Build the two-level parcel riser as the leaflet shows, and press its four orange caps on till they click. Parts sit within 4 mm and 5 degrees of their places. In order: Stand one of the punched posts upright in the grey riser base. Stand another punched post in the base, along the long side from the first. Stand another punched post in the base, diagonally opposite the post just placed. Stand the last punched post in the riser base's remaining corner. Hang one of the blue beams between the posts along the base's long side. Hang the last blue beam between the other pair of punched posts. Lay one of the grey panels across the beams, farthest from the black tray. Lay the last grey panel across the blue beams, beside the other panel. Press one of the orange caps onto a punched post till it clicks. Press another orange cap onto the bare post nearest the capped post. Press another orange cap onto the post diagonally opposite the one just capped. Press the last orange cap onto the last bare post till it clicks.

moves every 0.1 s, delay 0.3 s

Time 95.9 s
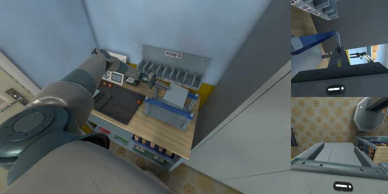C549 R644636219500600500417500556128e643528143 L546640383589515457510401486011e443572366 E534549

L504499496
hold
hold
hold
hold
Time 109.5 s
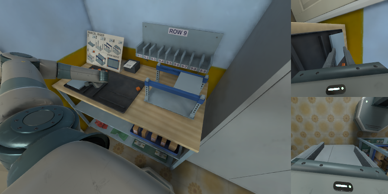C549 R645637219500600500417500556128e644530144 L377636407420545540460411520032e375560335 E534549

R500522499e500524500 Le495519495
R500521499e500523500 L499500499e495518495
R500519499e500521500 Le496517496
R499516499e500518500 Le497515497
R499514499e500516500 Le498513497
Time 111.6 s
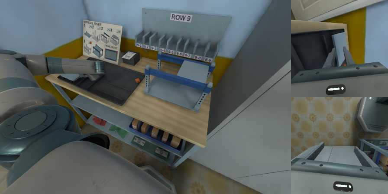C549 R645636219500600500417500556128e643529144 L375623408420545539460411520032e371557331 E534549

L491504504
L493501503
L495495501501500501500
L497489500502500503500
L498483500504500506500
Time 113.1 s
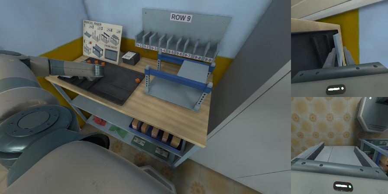C549 R645636219500600500417500556128e643529144 L366620412415531542472405514032e371558332 E534549

L498504500502500503500
L500504499502500504500
L501504498502500504500
hold
hold
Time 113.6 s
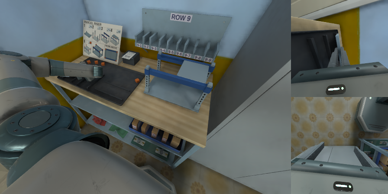C549 R645636219500600500417500556128e643529144 L364622414414528542475404512011e372558333 E534549

hold
hold
L501493498
L503484498
L507468497500501500500
L513454496501504500500
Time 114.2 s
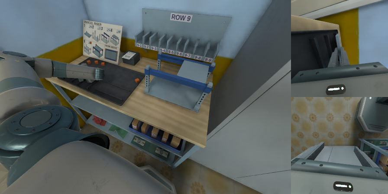C549 R645636219500600500417500556128e643529144 L364623414413525543477403511011e373559334 E534549

L524449496501510501500
L533451497501516501500
L540461499502520502500
L542471501501522502500
L542479501501523502500
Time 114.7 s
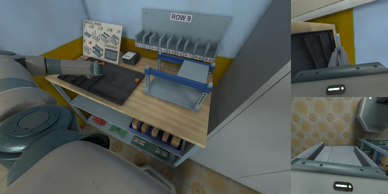C549 R645636219500600500417500556128e643529144 L369609413417527548477404514011e368555327 E534549

L542483501501524502500
L542485500502524501500
L543485500502524501500
L543486500501524501500
L543486500501524501500
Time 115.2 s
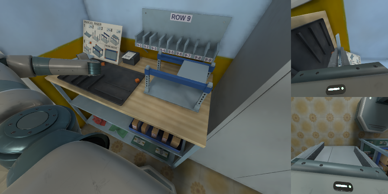C549 R645636219500600500417500556128e643529144 L387598413436525572484403519011e362552320 E534549

L543486499501524501500
L543485499502524501500
L543485498502524501500
L544486498502524500500
L544486497501524500500
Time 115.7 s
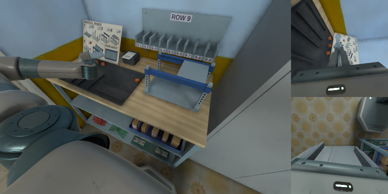C549 R645636219500600500417500556128e643529144 L405593414464524590493403523011e358549313 E534549

L544486497501524500500
L544485496501524500500e492497484
L544485496502524500500
L543485495502524500500
L543486495502524500500
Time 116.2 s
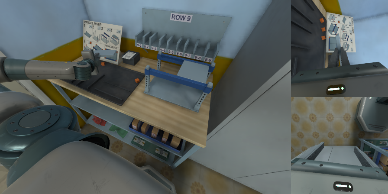C549 R645636219500600500417500556128e643529144 L423588413497523597501403523011e355546307 E534549

L543487495502524500500
L543487494502524499500
L543487494502524499500
L543487493502524499500
L543488493501524500500
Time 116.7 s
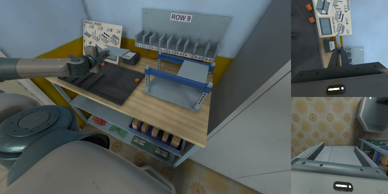C549 R645636219500600500417500556128e643529144 L442583412531521593509402519011e353545303 E534549

L542488492501524500500
L542488492502524499500
L542488492502524499500
L542489491502523499500
L541490491501523499500
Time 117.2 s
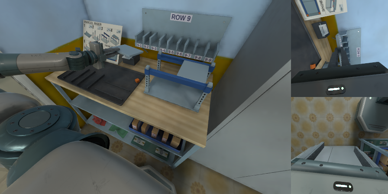C549 R645636219500600500417500556128e643529144 L460578409561520577515402514011e355545306 E534549

L541490490501523498500
L540490490501524498500
L540491490501524499500
L540491490501524499500
L540493490501523499500
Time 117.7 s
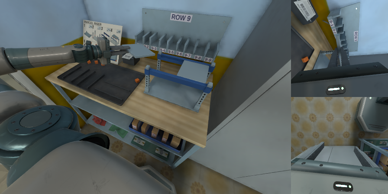C549 R645636219500600500417500556128e643529144 L477575406584518552517402507011e360548316 E534549

L540493490501523498500
L539494489501523497500
L538495489501523497500
L537496489501523498500
L537497489501523498500
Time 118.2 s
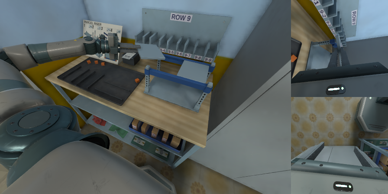C549 R645636219500600500417500556128e643529144 L494573402596517520518402500011e370553331 E534549

L537497489500523498500
L536498489500523498500
L534499490501522498500
L531501491501521498500
L525504493502518498500
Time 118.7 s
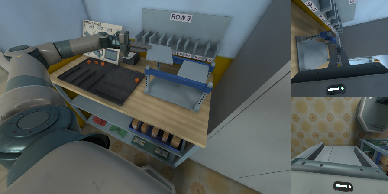C549 R645636219500600500417500556128e643529144 L509572398598515487514401494011e387559347 E534549

L518507495502515498500
L510508497503510498500
L504508499
L500506500501502499500
L499503500501501499500
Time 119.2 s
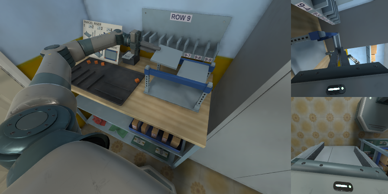C549 R644636219500600500417500556128e643528144 L520574395591514460510401488011e405563357 E534549

hold
L500499499500501499500
hold
hold
hold
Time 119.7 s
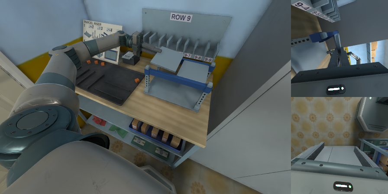C549 R645636219500600500417500556128e643528144 L521576396589514458508401485011e407564358 E534549

L499500500
L500502500
L501503500
L501503499499501499500
L501504499
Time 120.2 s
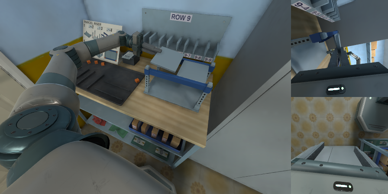C549 R645636219500600500417500556128e643528144 L521577396589514457508401485011e407565358 E534549

L500506497
L500506495
L499505493499500500500
L499504493498499501500
L499505495496499502500
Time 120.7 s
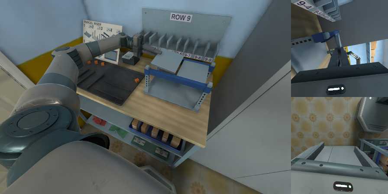C549 R644636219500600500417500556128e643528144 L521580395589513456508401486011e408566358 E534549

L501506497495499502500
L503506498494500502500
L504505499495500502500
L503504499496500502517
L501502499
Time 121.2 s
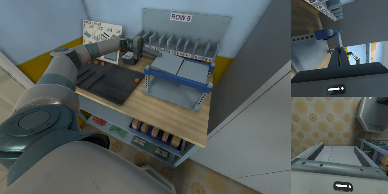C549 R645636219500600500417500556128e643528144 L522582394589513457510401491011e407567358 E534549

hold
hold
L500500499500500500521
L500499499
L500499499500500500524
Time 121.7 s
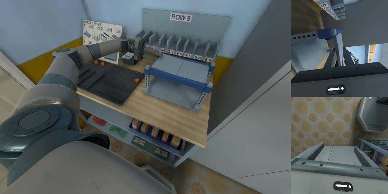C549 R645636219500600500417500556128e643528144 L523584394589514456512401494028e408567358 E534549

hold
L499499499
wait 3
L494498502
L487497505
L477495510
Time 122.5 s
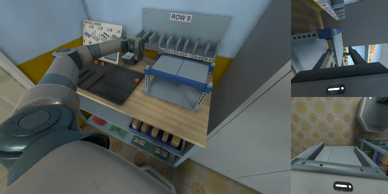C549 R645636219500600500417500556128e643528144 L523584394589514456512401494073e408567358 E534549

L469493514
L463491517500499501500
L461491518500498502462e491488498
L465497515500496507500e486486494
L472504510499493512500
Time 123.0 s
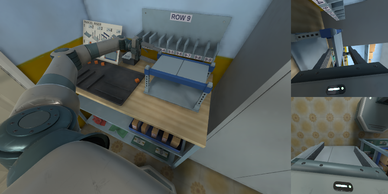C549 R645636219500600500417500556128e643528144 L515582398589514457512401494073e406566357 E534549

L479511506499491516500
L485516503499489519500
L488518501499488520500
L490519500499488521500
L490520499499488521500
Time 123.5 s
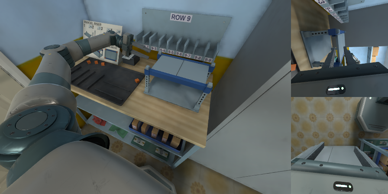C549 R645636219500600500417500556128e643529144 L503584403590526464526404497035e398561354 E534549

L490521498498488521500
L490520498498488521500
L490520498499488520500
L490520498499488520500
L489520498499488520500
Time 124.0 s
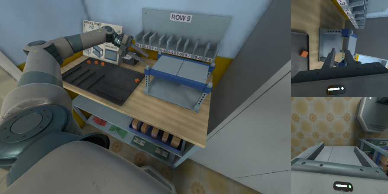C549 R645636219500600500417500556128e643529144 L499592403583551478553416506035e391555350 E534549

L489519498499488521500
L489519498499488521500
L489519497498488521500
L488519497498488521500
L488518497499488521500
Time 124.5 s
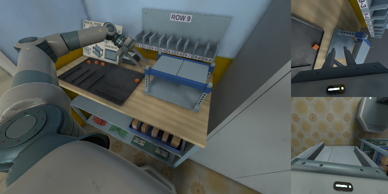C549 R645636219500600500417500556128e643529144 L495601403568573490573435519035e389551349 E534549

L487518497499488521500
L487517497499488521500
L487517497498488521500e519489511
L487517497498489520500
L486517496499489520500
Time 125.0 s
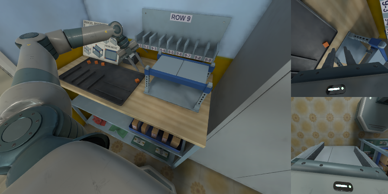C549 R645636219500600500417500556128e643529144 L490609402544590497585459534035e393548351 E534549

L487515496499489520500
L487514496499489519500
L489512497499490517500
L491510497499492514500
L494507498500495510500
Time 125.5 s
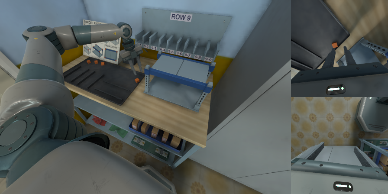C549 R645636219500600500417500556128e643528144 L485616400517599500586485549035e402544356 E534549

L496504498500497506500
L497502499500498503500
hold
L499500499
hold
